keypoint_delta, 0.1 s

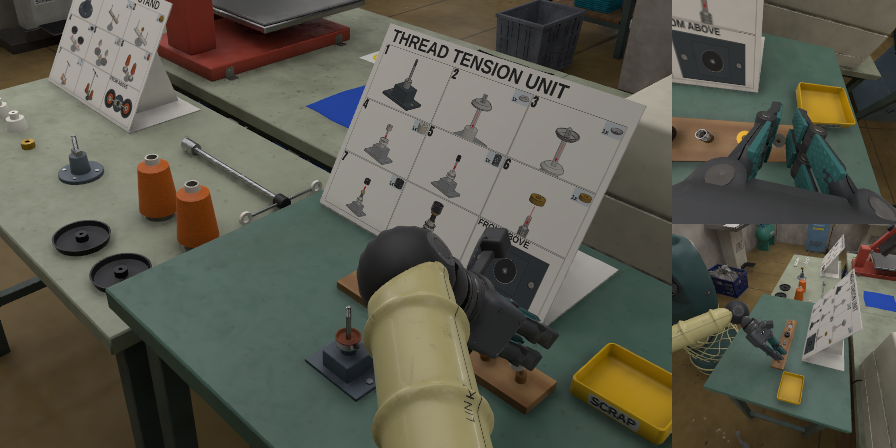R 209 546 612, 64 67 38, 51 0 -86, 17. Camera 620, 0 54 84, 100 0 0

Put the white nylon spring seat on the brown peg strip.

R506507501503500496498500505
